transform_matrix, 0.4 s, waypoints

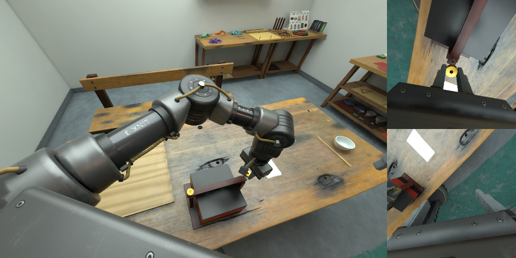R 433 -461 1209, 0 0 -100, 0 -100 0, 110. L 442 -128 977, 0 0 -100, 75 66 0, 25. Base. Head 16 48. Camera 126 21 1548, 64 18 -74, 27 -96 0
right matrix: 1.000 0.000 0.000 0.433 0.000 -1.000 0.001 -0.461 0.000 -0.001 -1.000 1.209; gripper: 0.110
left matrix: -0.664 0.748 0.002 0.442 0.748 0.664 -0.004 -0.128 -0.005 -0.001 -1.000 0.977; gripper: 0.025
base: 0.000 0.000 0.000
head: 0.278 0.837

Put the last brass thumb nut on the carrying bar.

right matrix: 1.000 0.000 0.000 0.433 0.000 -1.000 0.000 -0.462 0.000 0.000 -1.000 1.209
left matrix: -0.663 0.748 0.002 0.441 0.748 0.663 -0.004 -0.126 -0.005 -0.001 -1.000 0.976; gripper: 0.000
base: 0.000 0.000 -0.001
